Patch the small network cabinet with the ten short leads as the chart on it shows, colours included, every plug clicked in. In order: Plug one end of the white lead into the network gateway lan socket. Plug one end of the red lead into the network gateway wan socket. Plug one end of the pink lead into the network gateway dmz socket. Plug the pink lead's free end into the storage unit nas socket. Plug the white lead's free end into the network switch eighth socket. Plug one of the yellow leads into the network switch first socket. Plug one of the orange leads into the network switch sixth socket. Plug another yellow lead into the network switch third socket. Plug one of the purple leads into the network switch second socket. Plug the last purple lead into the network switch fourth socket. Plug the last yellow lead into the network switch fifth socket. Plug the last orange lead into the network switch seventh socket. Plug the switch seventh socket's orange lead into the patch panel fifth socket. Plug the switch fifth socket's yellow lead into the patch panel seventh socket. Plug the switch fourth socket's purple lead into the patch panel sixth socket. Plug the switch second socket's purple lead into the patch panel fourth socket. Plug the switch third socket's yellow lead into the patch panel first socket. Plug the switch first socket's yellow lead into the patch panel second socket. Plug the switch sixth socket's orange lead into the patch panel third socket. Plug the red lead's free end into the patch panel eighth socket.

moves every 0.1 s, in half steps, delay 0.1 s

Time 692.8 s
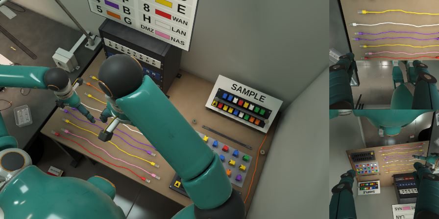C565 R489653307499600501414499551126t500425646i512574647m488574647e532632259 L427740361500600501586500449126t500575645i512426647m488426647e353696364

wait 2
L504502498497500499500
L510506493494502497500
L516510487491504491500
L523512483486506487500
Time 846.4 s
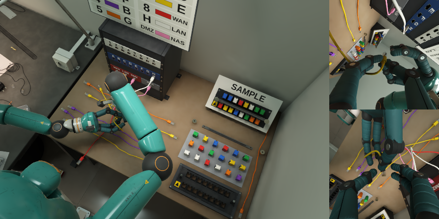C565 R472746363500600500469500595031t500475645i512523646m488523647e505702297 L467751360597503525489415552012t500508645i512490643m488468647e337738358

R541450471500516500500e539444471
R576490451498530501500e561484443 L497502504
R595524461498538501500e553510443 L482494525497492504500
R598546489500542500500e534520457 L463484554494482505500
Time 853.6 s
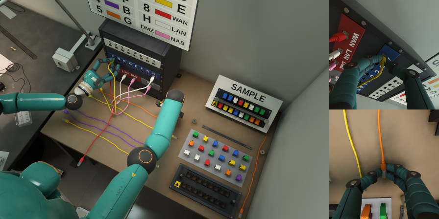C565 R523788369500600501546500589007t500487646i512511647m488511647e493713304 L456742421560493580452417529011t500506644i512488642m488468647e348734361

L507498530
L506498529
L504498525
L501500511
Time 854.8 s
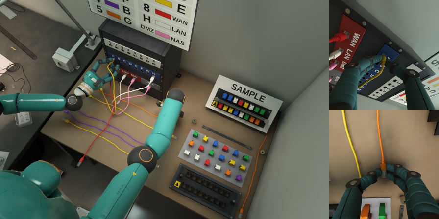C565 R523789370500600500546500589007t500487645i512511647m488511647e493713304 L455742419559493580452417528018t500514645i512484645m488473647e348735361

Lt500524500i500482502
Lt500504500i500495500
Lt500495501i500502500
hold
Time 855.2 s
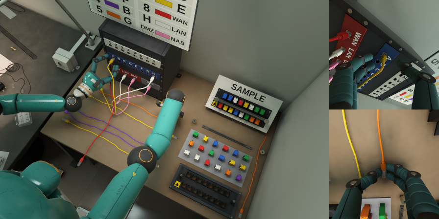C565 R523789370500600500546500589007t500487645i512511647m488511647e493713304 L455743419560493580452417528047t500533645i512468647m488471647e347735361

Li500503499
hold
hold
R498498501 L498500496501500502500
R498470501500498500500 L488500481507500514500
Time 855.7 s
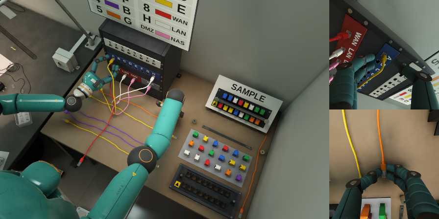C565 R523788370500600500546500589007t500487645i512511647m488511647e493713304 L455743419560493580452417528042t500530646i512471646m488471647e347735361

R497438499500496500500 L478500466515500528500e471476513
R479424495500486500500 L477498469520500537500
R455428492500474500500 L479502482521500543500
R434434490498466501500 L482504491522500547500
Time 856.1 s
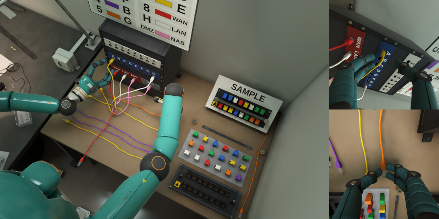C565 R518774369500600501536499593007t500487645i512511647m488511647e505709296 L451743413561498579476404516042t500530646i512471646m488471647e342729364

R412440488498460501500 L484502495526500550500
R396446487498456501500e517482489 L483504493525500552500
R392450484499454503500e507480496 L483504493526500554500
R392448484499454503500 L475504491526500554500
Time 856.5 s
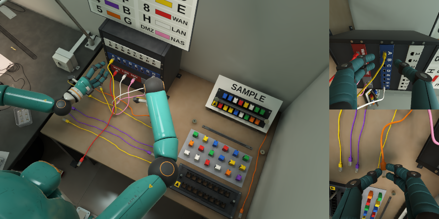C565 R500763367501600500509500600007t500487645i512511647m488511647e509706293 L447743411560505579510401499042t500530646i512471646m488471647e340722367

R393446486501456502500 L459504487526500550500
R398454486498458501500 L442510476515500533500
R415460488498464501500 L429508463500500500500
R439470491498476501500 L435508449483502473500e432510482
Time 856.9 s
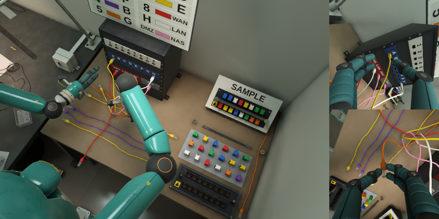C565 R476751363500600500474500597007t500487645i512511647m488511647e507702296 L435745406558510581536408486042t500530646i512471646m488471647e331714368

R471488497500488500500 L464512435472508460500
R496496500 L502514427467518459500
L537522420464528462500
L556526417464534467500
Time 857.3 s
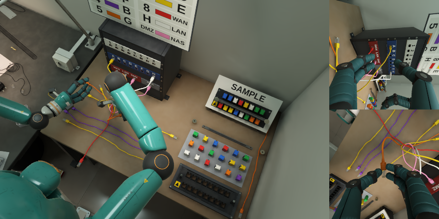C565 R472749363501600500469500595007t500487645i512511647m488511647e505701297 L432748393568509572510401503042t500530646i512471646m488471647e323718365

L560528416463536468500
L561528418463536468500e512544485
L564526419463536468500
L567522433466534470500
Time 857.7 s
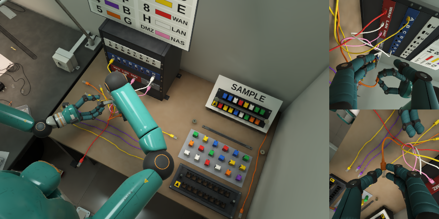C565 R472749363500600500469500595007t500487645i512511647m488511647e506701297 L446753374587507549491405531042t500530646i512471646m488471647e324727361

R500500500 L566512463472530476500
L553504485480520483500
L527500495491510491500
hold
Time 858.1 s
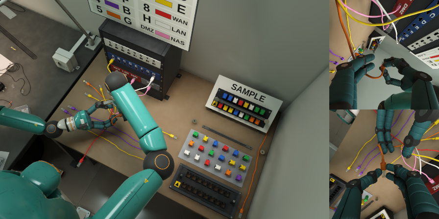C565 R472749363500600500469500595007t500487645i512511647m488511647e506701297 L459756366595500531484415550042t500530646i512471646m488471647e330738357

hold
Rt500510496i500492497m500492496
hold
hold
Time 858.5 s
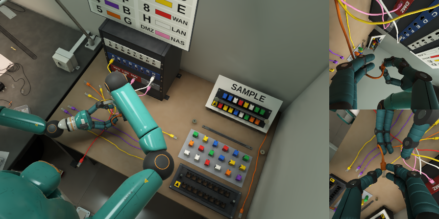C565 R472749363500600500469500595007t500487645i512511647m488511646e506701297 L459756366595500530484415550042t500530646i512471646m488471647e330739356

R499500498
R497498499 Lm500501499
hold
R500500500
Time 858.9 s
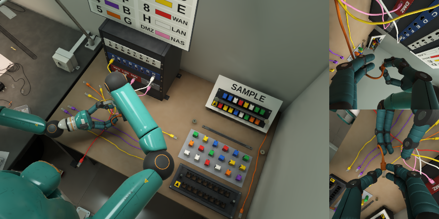C565 R472749363500600500469500595007t500487645i512511647m488511646e506701297 L459756366595500530484415550042t500530646i512471646m488471646e331739356

hold
hold
hold
hold
